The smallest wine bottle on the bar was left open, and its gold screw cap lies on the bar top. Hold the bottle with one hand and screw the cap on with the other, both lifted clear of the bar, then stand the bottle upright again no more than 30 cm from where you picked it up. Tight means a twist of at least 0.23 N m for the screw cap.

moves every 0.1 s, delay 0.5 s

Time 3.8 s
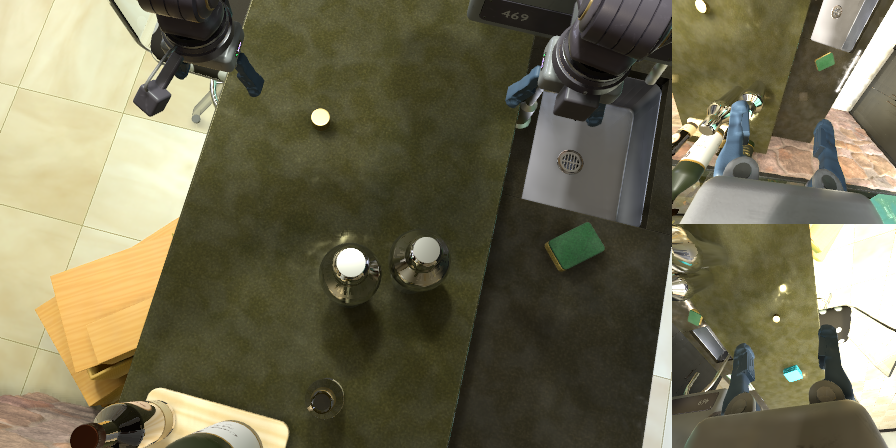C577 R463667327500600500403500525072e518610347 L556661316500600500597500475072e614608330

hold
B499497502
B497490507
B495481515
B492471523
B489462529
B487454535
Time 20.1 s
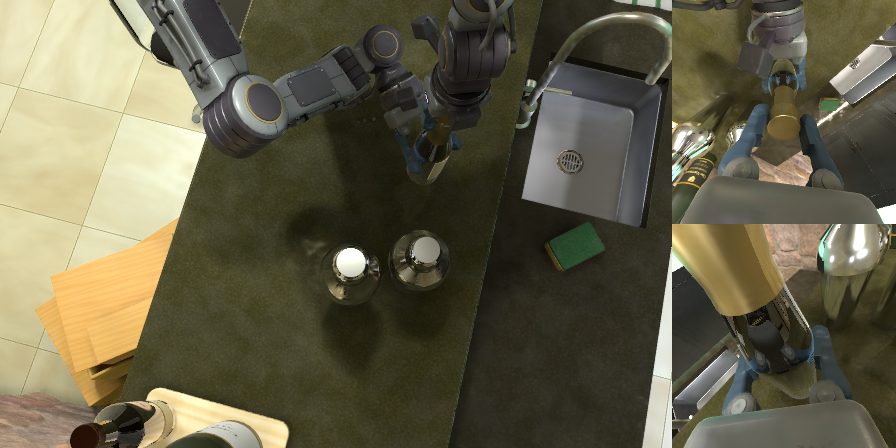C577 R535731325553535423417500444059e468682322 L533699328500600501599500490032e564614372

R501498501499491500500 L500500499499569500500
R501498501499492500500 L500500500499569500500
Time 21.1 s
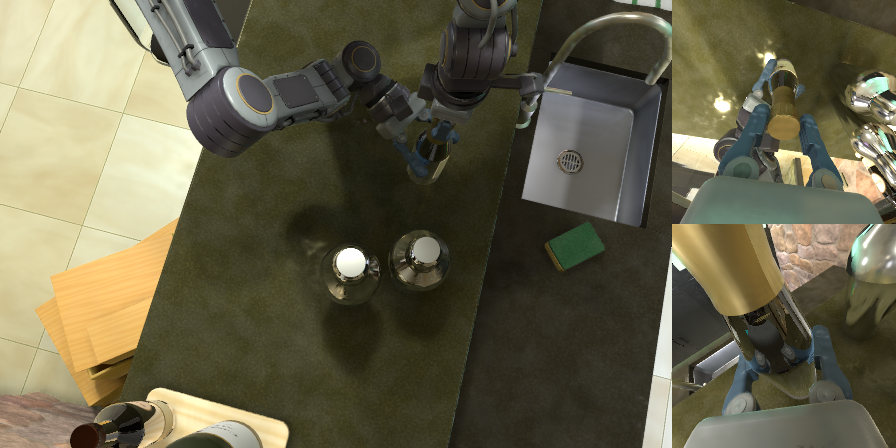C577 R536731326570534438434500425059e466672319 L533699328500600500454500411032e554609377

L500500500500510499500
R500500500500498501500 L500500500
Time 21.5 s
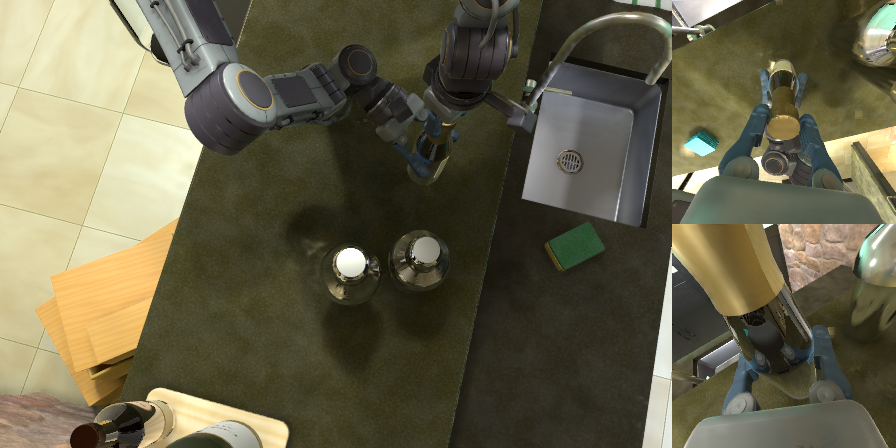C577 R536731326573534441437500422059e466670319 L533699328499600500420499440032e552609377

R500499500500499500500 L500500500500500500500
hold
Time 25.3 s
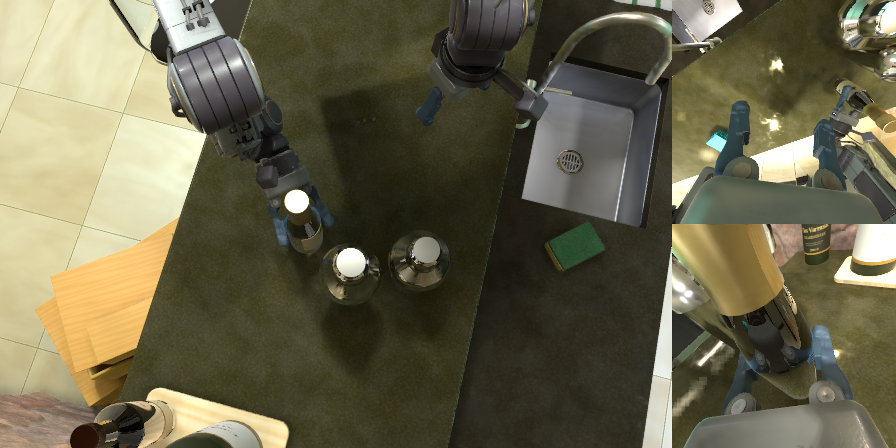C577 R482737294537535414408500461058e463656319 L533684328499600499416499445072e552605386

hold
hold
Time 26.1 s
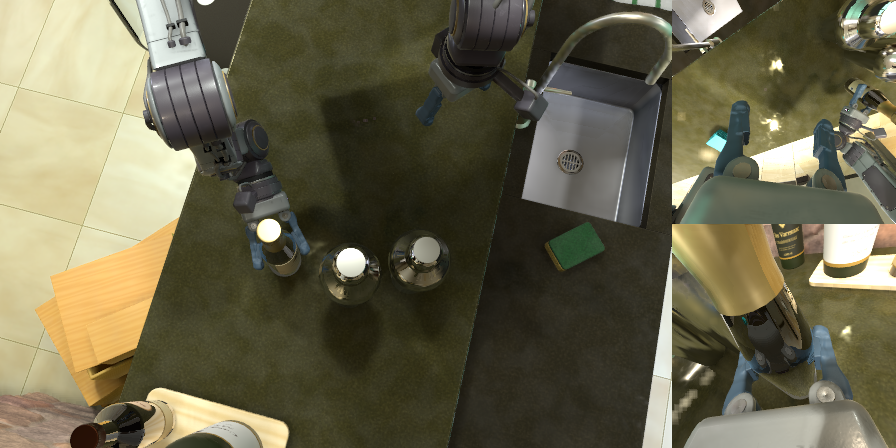C577 R475741287530534411405500468058e457660316 L533684328499600499416499445072e551605386

hold
hold
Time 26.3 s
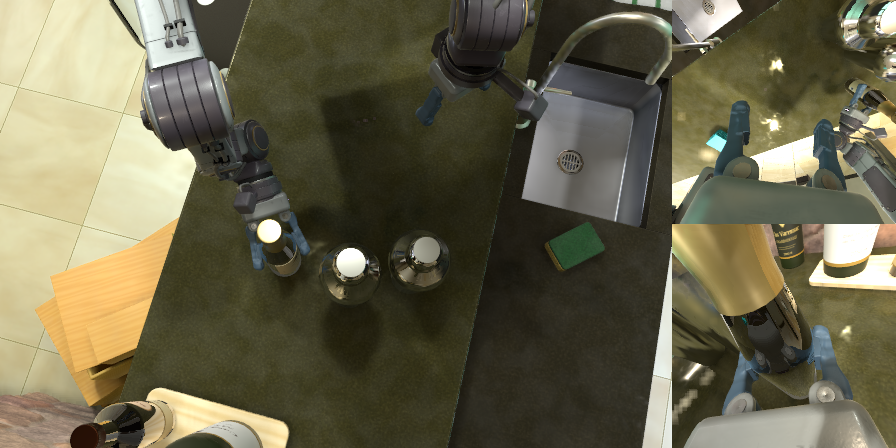C577 R475741287530535411405500468058e457660316 L533684328499600499416499445072e551605386

hold
R500500500500500500514
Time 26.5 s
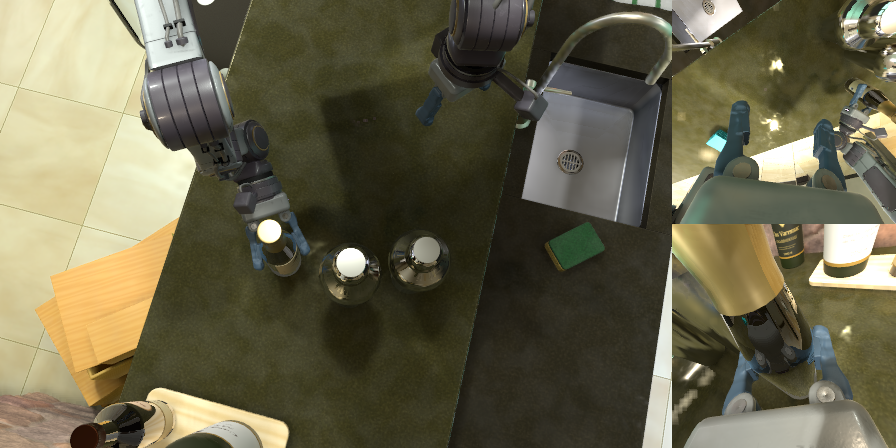C577 R475741287530534411405500468058e457660316 L533684328499600499416499445072e551605386

hold
hold
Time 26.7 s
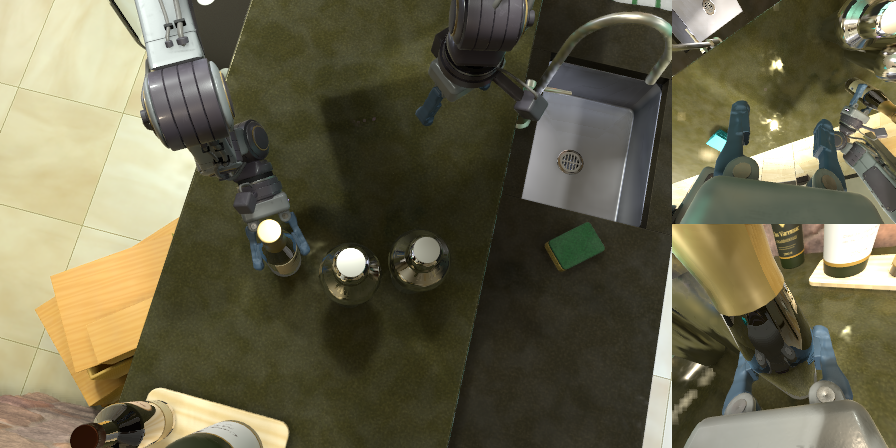C577 R475741287530534411405500468058e457660316 L533684328499600499416499445072e551605386

hold
hold
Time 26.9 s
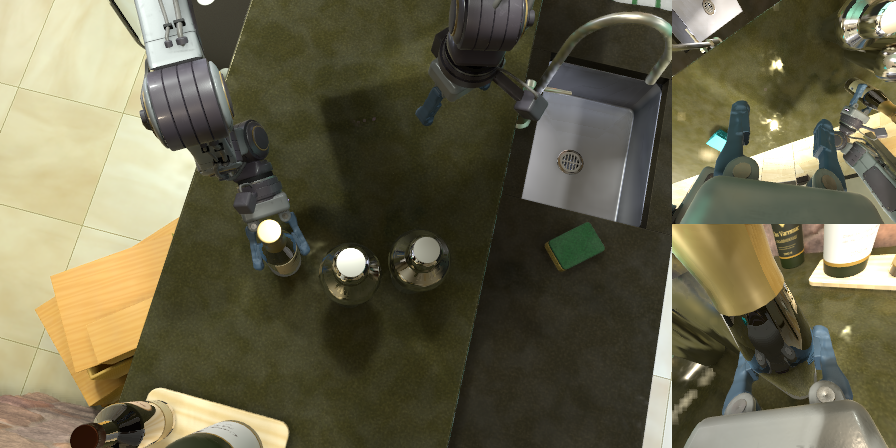C577 R475741287530535411405500468058e456660316 L533684328499600499416499445072e551605386

hold
R499499504
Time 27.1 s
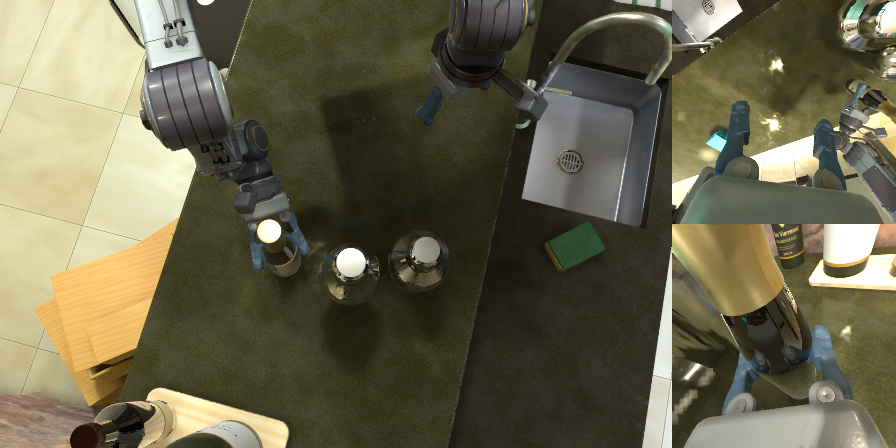C577 R475741287530534411405500468063e457660316 L533684328499600499416499445072e551605386

R496497510
R493494522
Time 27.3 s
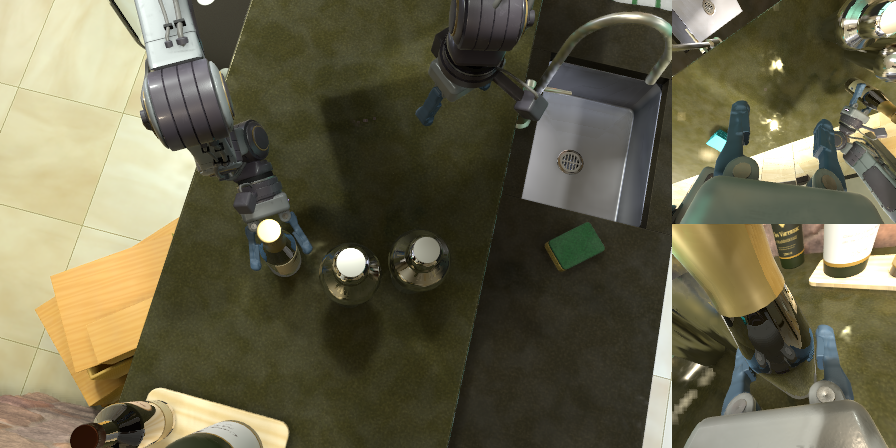C577 R475741287530534411405500468072e457660316 L533684328499600499416499445072e551605386

R488488535
R485484545e529492512
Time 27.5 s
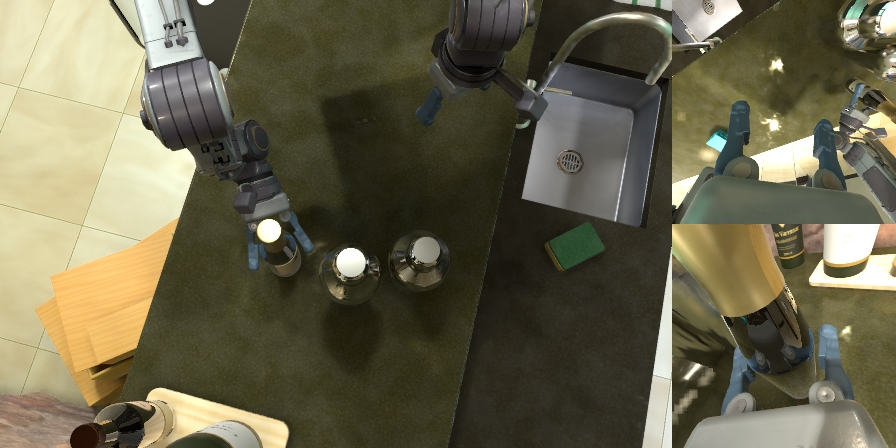C577 R475741287530534411405500468072e457660316 L533684328499600499416499445072e552605386

R483481550e515494507
R485482545e500498500
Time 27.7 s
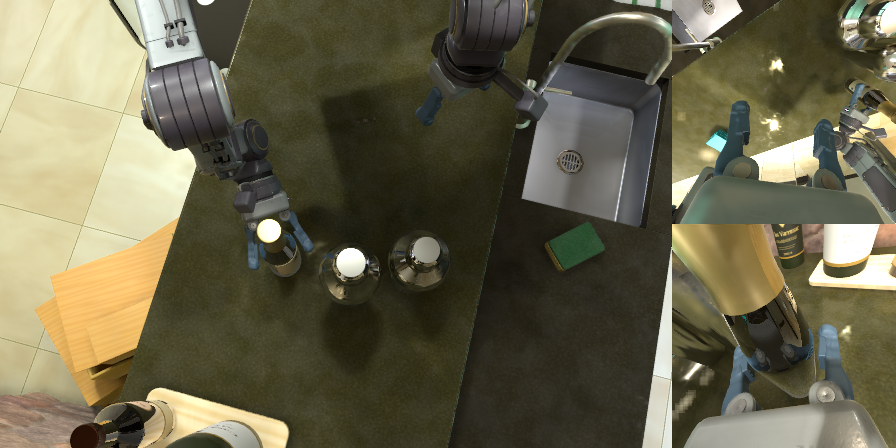C577 R474740289530535411405500468072e458659317 L533684328499600499416499445072e551605386

R489486535e493500495
R493490522e492502495
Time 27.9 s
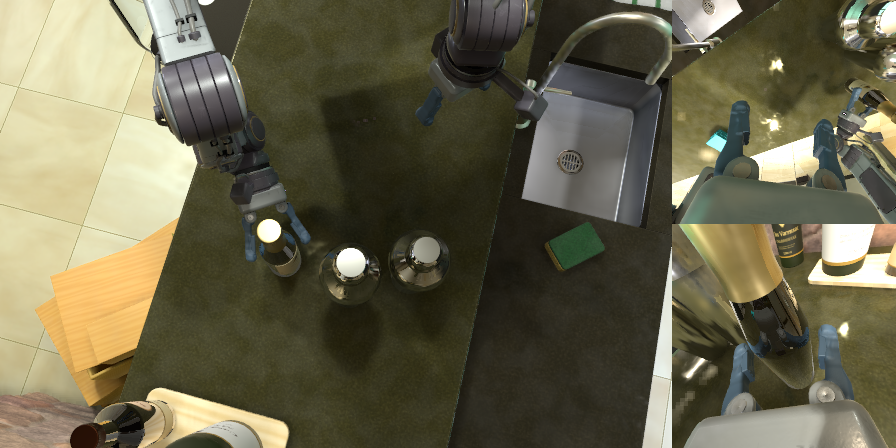C577 R473739294530535411405500468072e464659319 L533684328499600499416499445072e551605386

R497495511e493502496
R499498504500500500500
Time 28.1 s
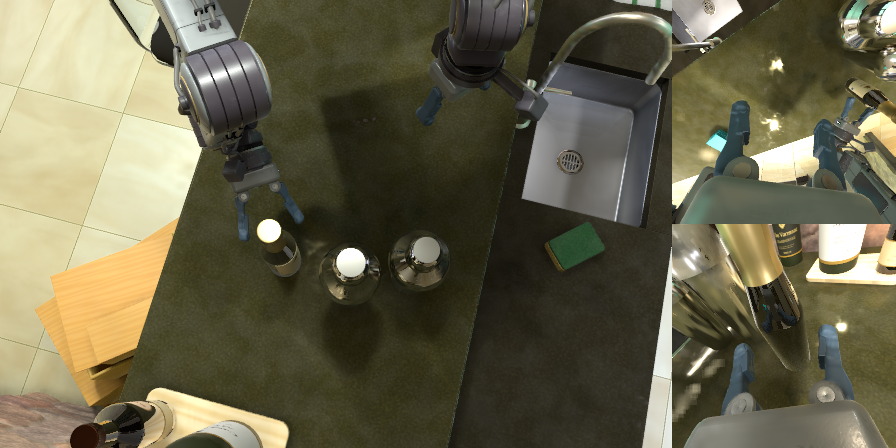C577 R470736302530535411405500468072e468657321 L533684328499600499416499445072e551605386

R500500501
hold
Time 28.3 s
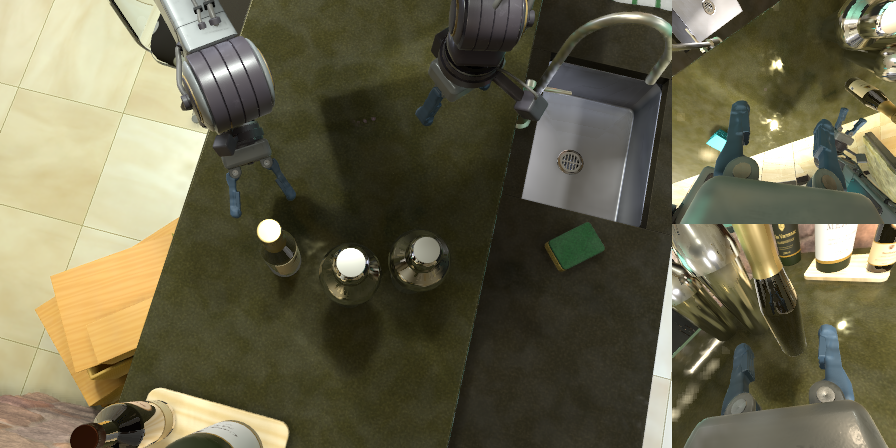C577 R467733309530535411405500468072e467657320 L533684328499600499416499445072e552605386

hold
hold
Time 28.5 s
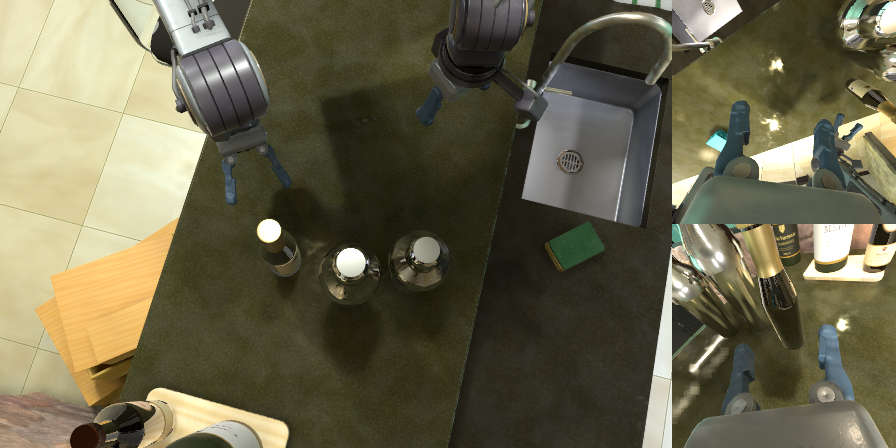C577 R467732312530535411405500468072e466658320 L533684328499600499416499445072e552605386

hold
hold
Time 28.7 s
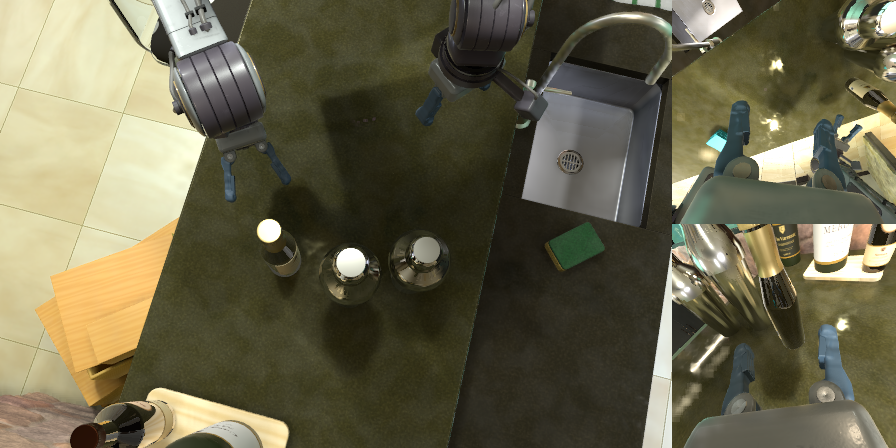C577 R467732312530535411405500468072e465658320 L533684328499600499416499445072e552605386

hold
hold
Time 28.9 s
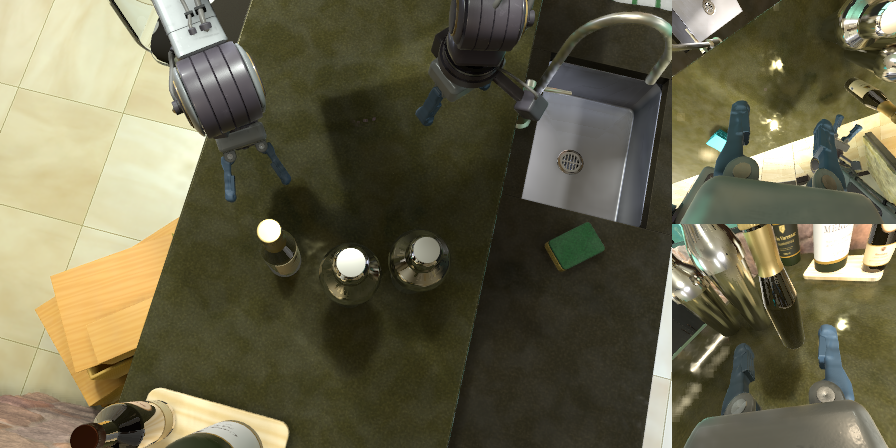C577 R467732312530535411405500468072e465658320 L533684328499600499416499445072e551605386

hold
hold
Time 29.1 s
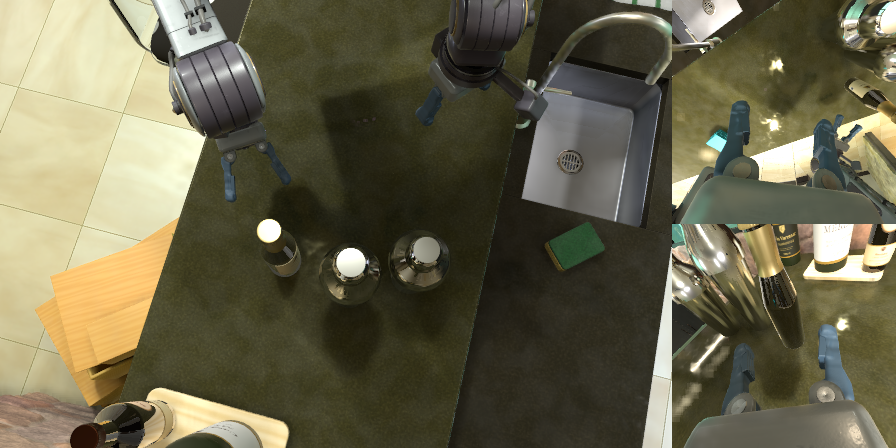C577 R467732312530535411405500468072e465658319 L533684328499600499416499445072e551605386

hold
hold
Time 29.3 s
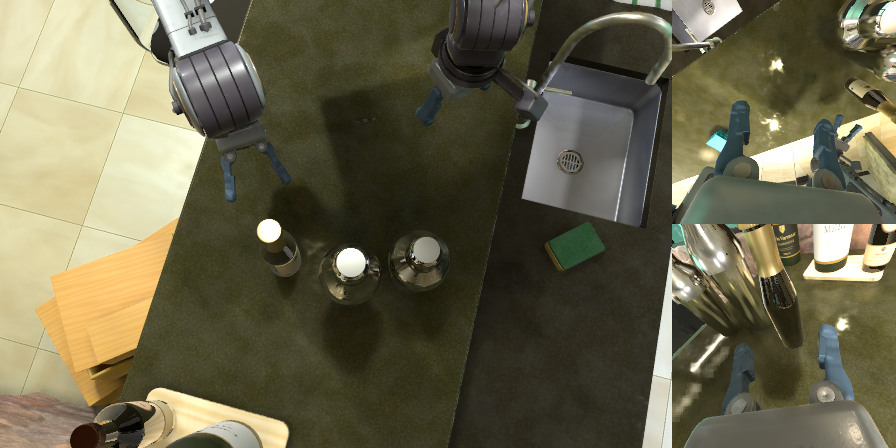C577 R467732312530535411405500468072e465658319 L533684328499600499416499445072e551605386

done
